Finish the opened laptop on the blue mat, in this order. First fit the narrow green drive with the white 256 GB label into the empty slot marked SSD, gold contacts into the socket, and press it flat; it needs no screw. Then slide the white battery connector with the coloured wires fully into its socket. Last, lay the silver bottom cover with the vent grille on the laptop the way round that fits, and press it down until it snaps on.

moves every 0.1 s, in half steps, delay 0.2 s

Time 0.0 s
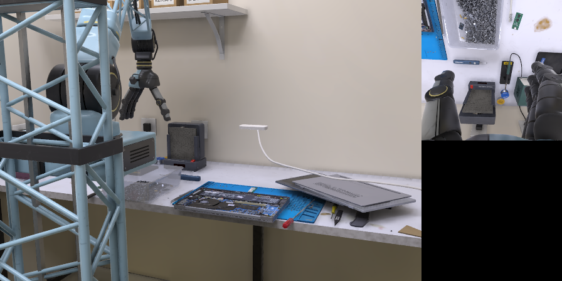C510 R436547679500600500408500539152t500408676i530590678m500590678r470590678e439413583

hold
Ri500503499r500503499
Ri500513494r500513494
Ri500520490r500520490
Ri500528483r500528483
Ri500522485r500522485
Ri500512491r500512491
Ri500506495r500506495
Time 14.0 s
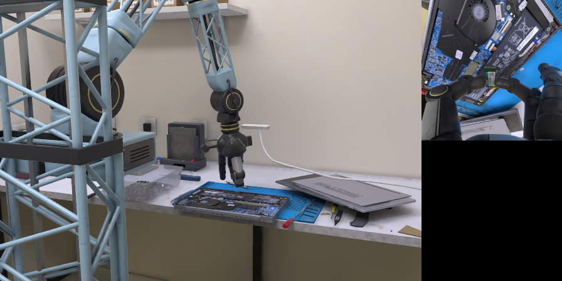C510 R521596602512599506489495599014t500477658i530601673m500514660r470602673e477419575

R507500476499538506500
R507500476499538504500
R509500477499538504500
R508502480501538504500r500501499
R511502477501538504500
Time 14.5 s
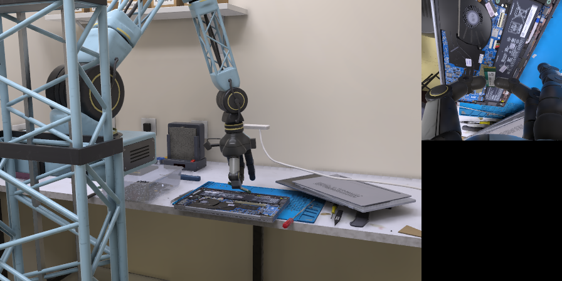C510 R523595595508600503525495597014t500477658i530600674m500514660r470601674e476419576

R511500475501540506500
R510500479503540503500r500499500
R512502479503538503500
R513502477501538504500
R514502478501538504500
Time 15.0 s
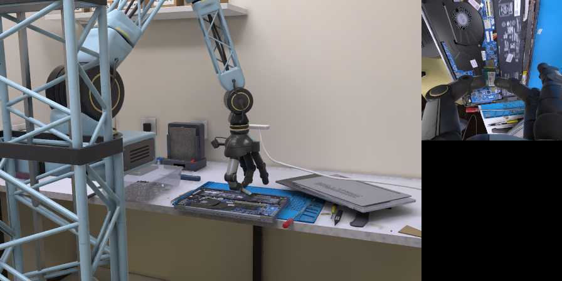C510 R525595590505600502558496581014t500477658i530600674m500514660r470601673e477420576

R514502480503538503500
R516502480502538502500
R516502482500540502500
R515502484500540502500
R517502484500538502500e502510510
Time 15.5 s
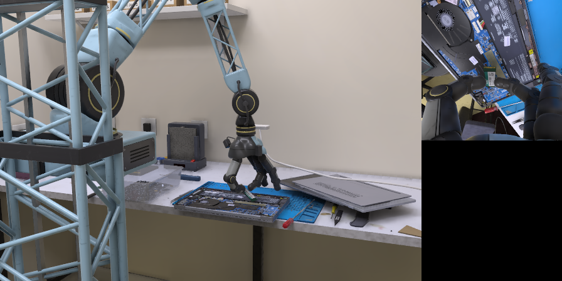C510 R529596584503600502583496556014t500477658i530600674m500514660r470600674e480421576

R520504481500538502500e503512512
R519506485502538500500e505512513
R522506487500540500500e505512513
R524504486500540500500e505514515
R524504486500538500500e504516516
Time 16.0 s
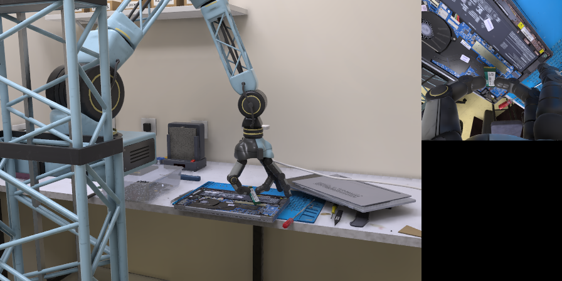C510 R533597580502600502597497526014t500477658i530600674m500514660r470600674e481424579

R524504488500538500500e502516518
R524506488500538500500e502518518
R524506488500538498500
R524506486500540498500
R524504488500538500500
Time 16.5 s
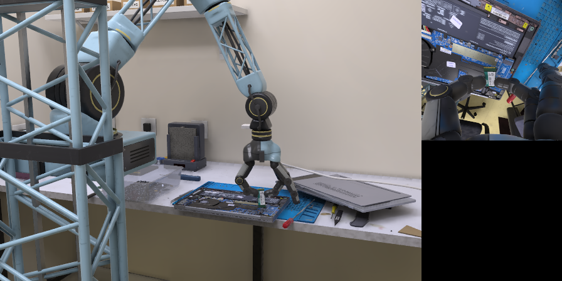C510 R540598576502600501599498486014t500477658i530600674m500514660r470600674e482428583

R520504489500530500500
R513504493500522500500
hold
R502500500
Rm500496498
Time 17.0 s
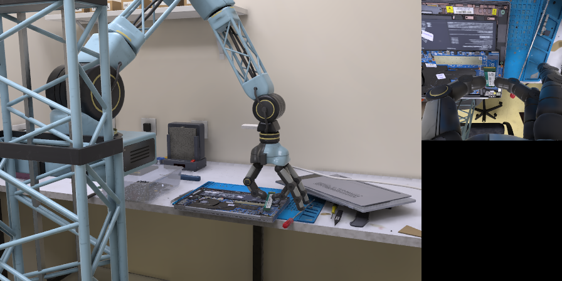C510 R545600573503600501590498457014t500477658i530600674m500514660r470600674e483432587

Rt500503499i500504498m500497499r500504498
R500500500500502500500i500506496r500507497
R502504498503504497500i500507496r500507496
R503510495507504496500i500506496r500505497
R503512495
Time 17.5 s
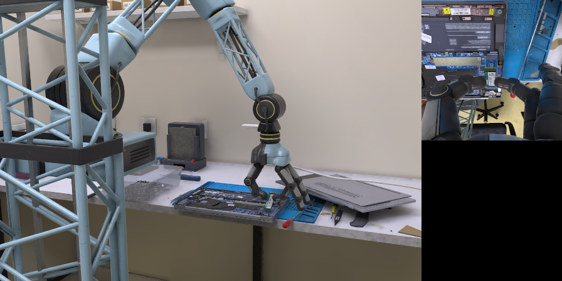C510 R546600573503600501589498455014t500477658i530603672m500515661r470604672e483433587

R501512496503502497500i500503498m500496498r500503498
R498512500503502497500
R500510498
R502510500
R500510500
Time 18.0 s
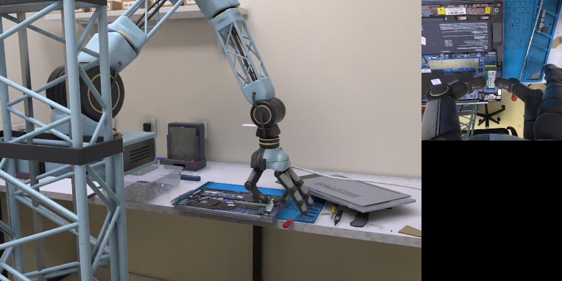C510 R546603573506600504588497453014t500478658i530609668m500515661r470609669e489432582

R500508500
hold
R500502500
hold
hold
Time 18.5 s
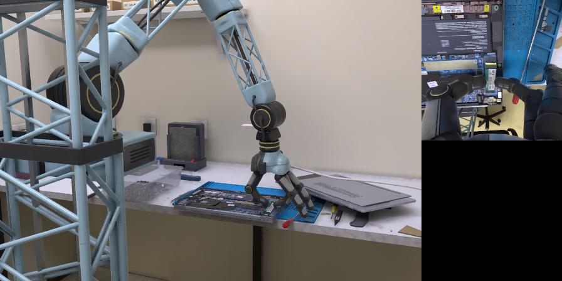C510 R546605573506600505588497453014t500478658i530610668m500515661r470610668e491433581

hold
hold
hold
hold
hold
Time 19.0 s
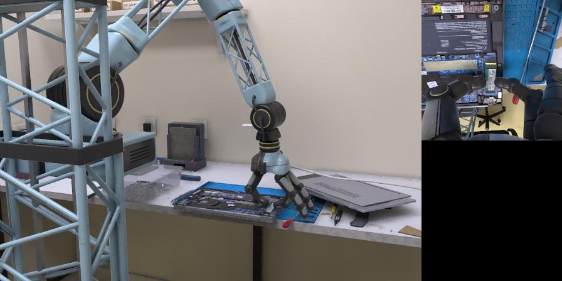C510 R546605573506600505588497453014t500478658i530610668m500515661r470610668e491433581

hold
hold
hold
hold
hold
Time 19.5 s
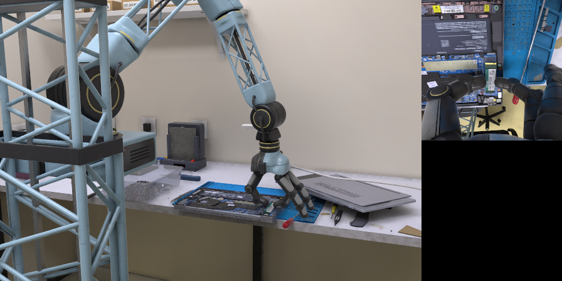C510 R546605573506600505588497453014t500478658i530610668m500515661r470610668e491433581

hold
hold
hold
hold
hold
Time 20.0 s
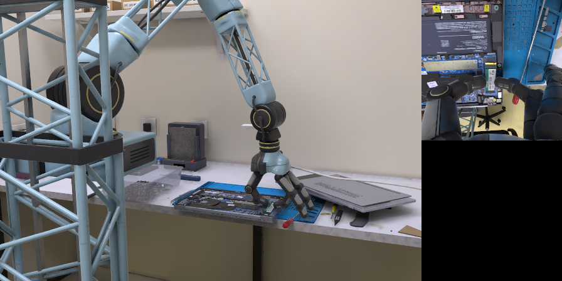C510 R546605573506600505588497453014t500478658i530610668m500515661r470610668e491433581

hold
hold
hold
hold
hold
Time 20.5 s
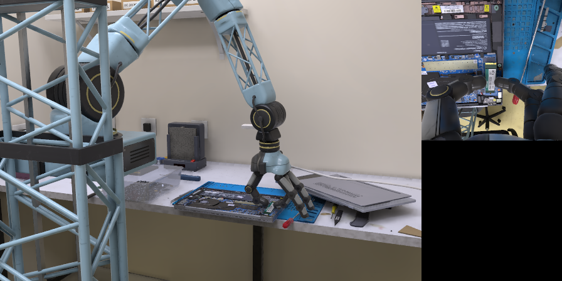C510 R546605573506600505588497453014t500478658i530610668m500515661r470610668e491433581

hold
hold
hold
hold
hold
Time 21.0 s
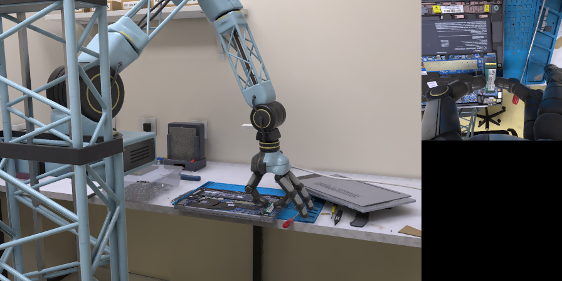C510 R546605573506600505588497453014t500478658i530610668m500515661r470610668e491433581

hold
hold
hold
hold
hold
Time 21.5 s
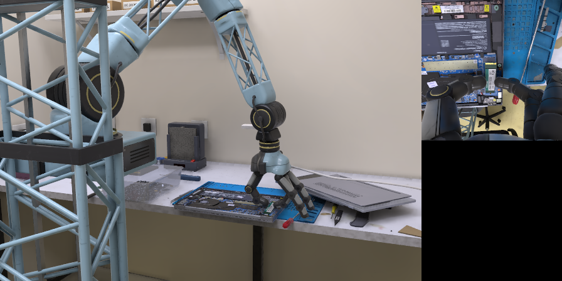C510 R546605573506600505588497453014t500478658i530610668m500515661r470610668e491433581

hold
hold
hold
hold
hold
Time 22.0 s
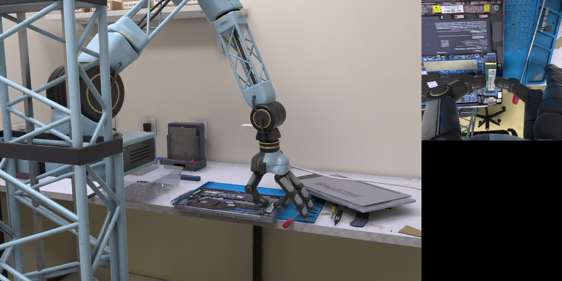C510 R546605573506600505588497453014t500478658i530610668m500515661r470610668e491433581

hold
hold
hold
hold
hold
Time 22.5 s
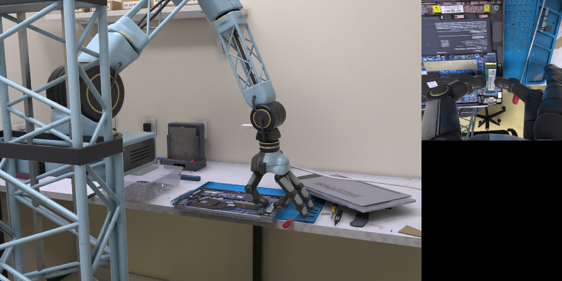C510 R546605573506600505588497453014t500478658i530610668m500515661r470610668e491433581

hold
hold
hold
hold
hold
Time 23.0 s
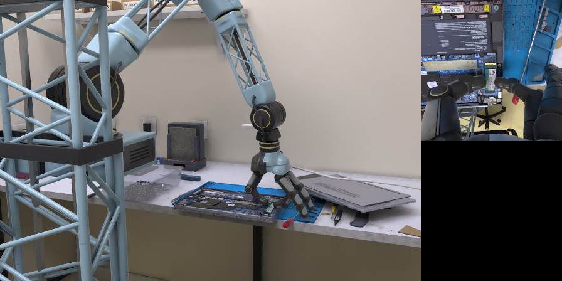C510 R546605573506600505588497453014t500478658i530610668m500515661r470610668e491433581

hold
hold
R500502500504500499500
R500504498508500498500
R500502498m500495498
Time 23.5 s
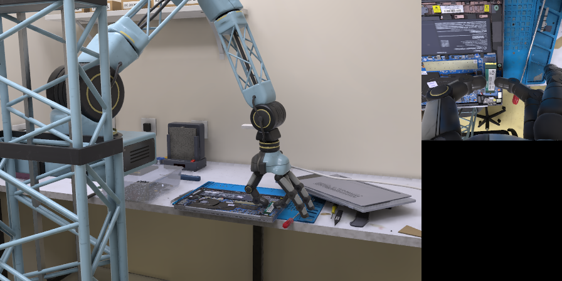C510 R546605573506600505588497453014t500478658i530610668m500515661r470610668e491433581

Rt500502500m500497499
R498498502498498500500i500515489m500500501r500515489
R500498500494498501500t500504501m500497501
R500500500493496504500t500505500m500496501
R498502502491496504500t500506500
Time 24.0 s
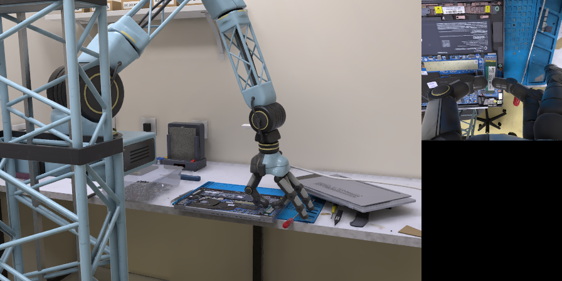C510 R546606573507599508588498453007t500480658i530613666m500510659r470613666e494432577

R500500500492498502500t500505500m500498500
R498500500t500505500
R500500500t500505500
Rt500500499m500499499
Rt500501499i500498501m500496498r500498501
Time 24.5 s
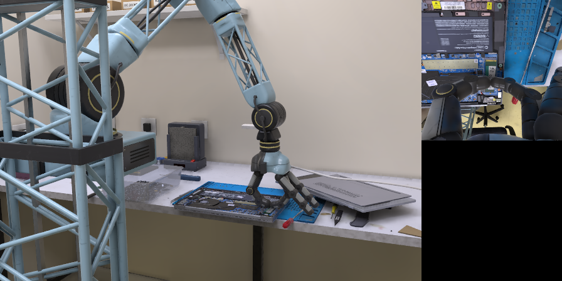C510 R546606573505600502589497455000t500486658i530624657m500507661r470624657e489435585

R500498500i500496504r500496503
Rt500502499i500495504m500496498r500495504
Ri500492506r500493506
Rr500493506
Ri500493505r500493505
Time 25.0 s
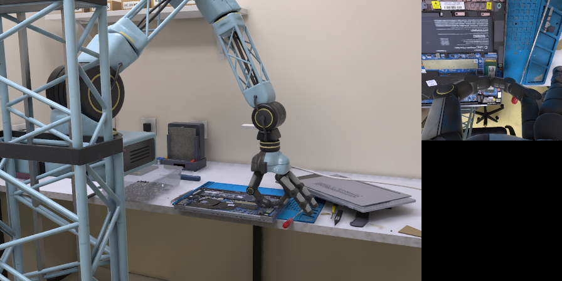C510 R546605573505600502589497455000t500487658i530621660m500507660r470621660e489435585

R498500500t500501499i500497503m500498498r500497502
R494500501500500502500t500496499i500503498m500505499r500503497
R494500501501500504500t500489501i500509493m500513500r500510492
Rt500488500i500510492m500516500r500511491
Ri500508493
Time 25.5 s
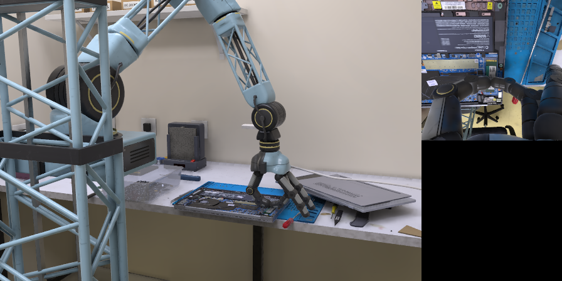C510 R546606573504600502589497455000t500486658i530614666m500508660r470614666e489435585

hold
hold
hold
hold
R498502502
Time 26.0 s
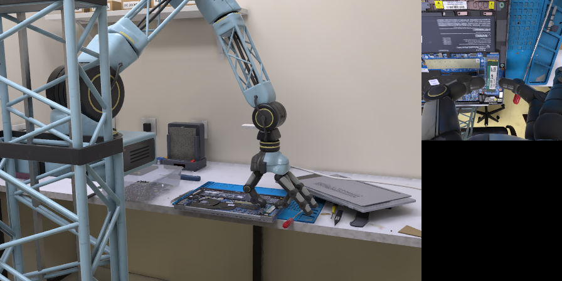C510 R545606573503600502589498455026t500475657i530625657m500524660r470624657e489435585

R498506502
R500508500
R502506498
R500504500
R500506500
Rm500501501
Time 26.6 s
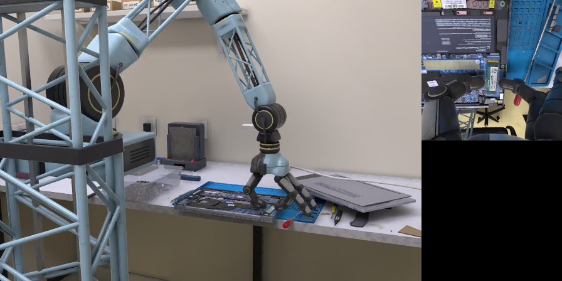C510 R545607573503600502589498455025t500474658i530625657m500523659r470624657e490436585

Rm500501502
Rm500502503
hold
Rm500503503
Rm500503503
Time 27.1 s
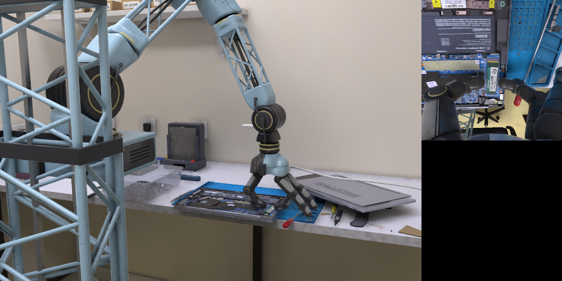C510 R545607573503600502589498455024t500474658i530625657m500522659r470624657e490436585

hold
R500506500m500504503
Rm500504504
hold
hold
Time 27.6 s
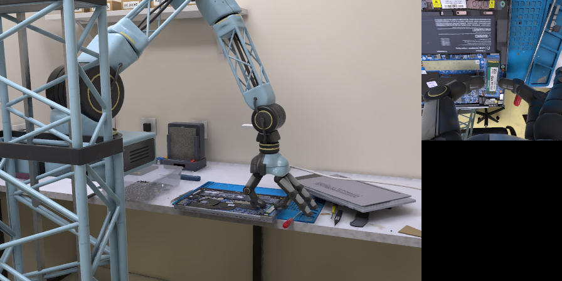C510 R545607573504600502589498455024t500474658i530625657m500522659r470624657e490436585

R500508500m500505504
hold
hold
Rm500506504
Rm500506505
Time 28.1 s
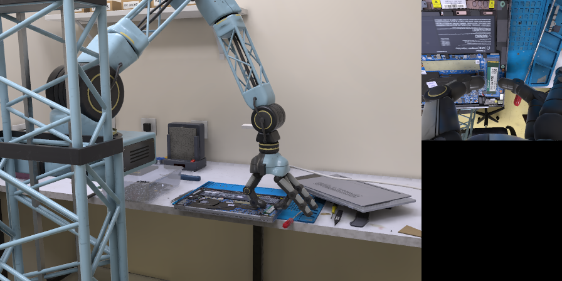C510 R545607573504600502589497455024t500474658i530625657m500522659r470624657e490436585

hold
Rm500507505
hold
hold
Rm500508505
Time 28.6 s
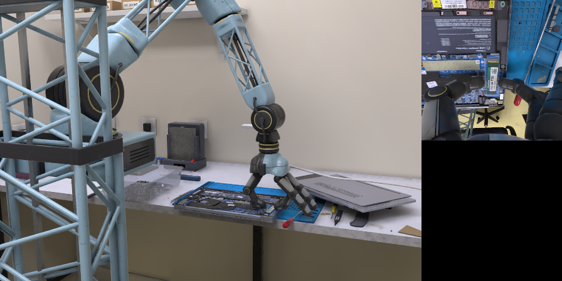C510 R545607573504600502589497455024t500474658i530625657m500522659r470624657e490436585

hold
hold
hold
hold
Rm500509506
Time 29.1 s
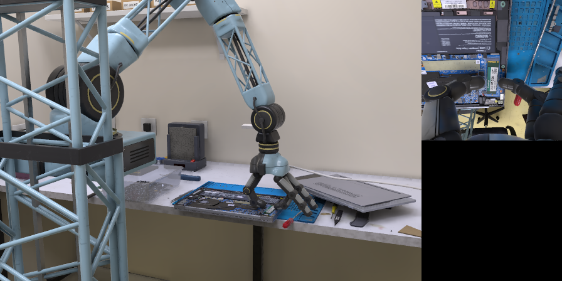C510 R545607573504600502589497455025t500474658i530625657m500523659r470624657e490435585

hold
hold
hold
hold
Rm500509506
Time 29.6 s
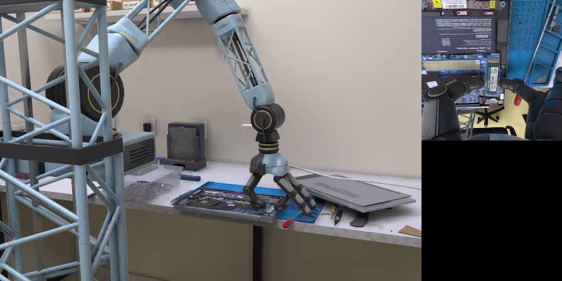C510 R545607573504600502589497455025t500474658i530625657m500523660r470624657e490435585

hold
Rm500510506
hold
hold
hold
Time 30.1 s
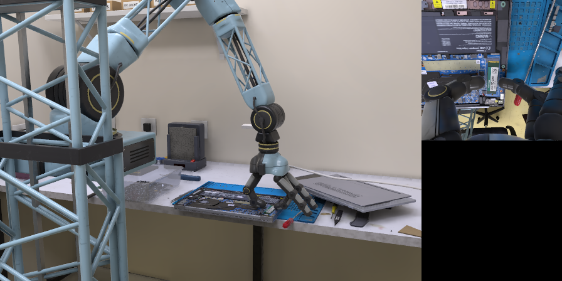C510 R545607573504600502589497455025t500474658i530625657m500523660r470624657e490435585

hold
hold
hold
hold
Rm500511506
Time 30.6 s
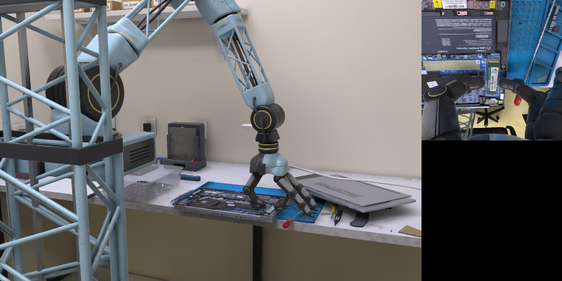C510 R545607573504600502589497455025t500474658i530625657m500523660r470624657e490435585

hold
hold
hold
Rt500503500m500500502
Rt500505500m500496500
Rm500495500
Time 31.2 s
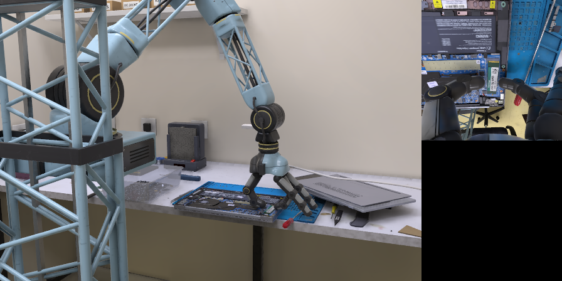C510 R545607573504600502589497455025t500474658i530625657m500523660r470624657e489435585

Rt500504500m500496500
Rt500503500m500497501
R500504498t500503500m500497502
Rt500499499m500501501
Rt500501498i500496504m500498499r500496504
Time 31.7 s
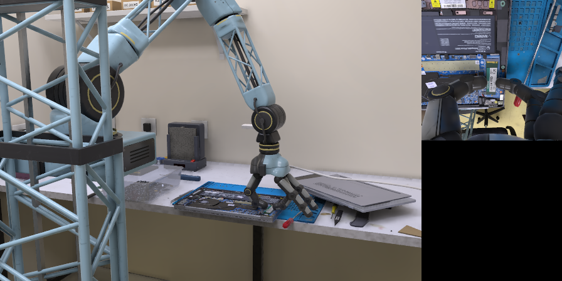C510 R545607573504600502589498455014t500479658i530625657m500517658r470624657e490436585

Ri500493506r500493506
Rt500503499i500493506m500497500
Ri500492506r500492506
Ri500492506r500492506
Ri500492506r500492506
